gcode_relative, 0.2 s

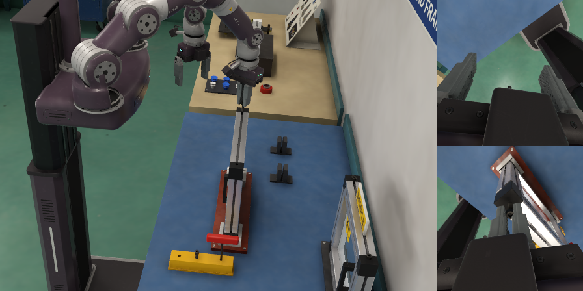R 447 104 329, 0 1 -100, 86 -51 0, 11. L 274 164 363, -1 -3 -100, -74 -67 3, 94. Base. Camera 424 -1462 1191, -2 83 -55, 100 7 6

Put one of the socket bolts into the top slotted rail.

T1 G91 G1 X0.1 Y0.5 Z-5.4 A0.0 B0.0 C0.0 S0.3
